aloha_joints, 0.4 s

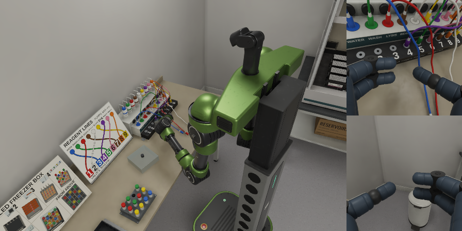R joints 75 -16 106 83 -58 3, 329 -638 930, 53 -84 -6, -84 -54 8, 22, tips 0 -20 130, 12 19 131, -12 19 131. L joints -16 5 103 52 -60 68, 625 -19 933, 76 -28 -59, -23 -96 15, 22, tips 0 20 130, 12 -19 130, -12 -19 130. Torso joints 616. Base. Camera -358 844 2121, 53 -53 -67, -75 -66 -7
[-0.273, 0.082, 1.795, 0.911, -1.044, 1.191, 0.18, 0.000, 0.020, 0.130, 0.012, -0.019, 0.130, -0.012, -0.019, 0.130, 1.316, -0.279, 1.851, 1.452, -1.011, 0.045, 0.17, 0.000, -0.020, 0.130, 0.012, 0.019, 0.131, -0.012, 0.019, 0.131, 0.616, 0.000, 0.000, 0.000]

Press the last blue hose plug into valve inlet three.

[-0.421, 0.272, 1.693, 0.704, -1.395, 1.880, 0.17, 0.000, 0.020, 0.129, 0.012, -0.019, 0.130, -0.012, -0.019, 0.130, 1.317, -0.279, 1.851, 1.453, -1.012, 0.044, 0.18, 0.000, -0.020, 0.130, 0.012, 0.019, 0.131, -0.012, 0.019, 0.131, 0.616, 0.000, 0.000, 0.000]
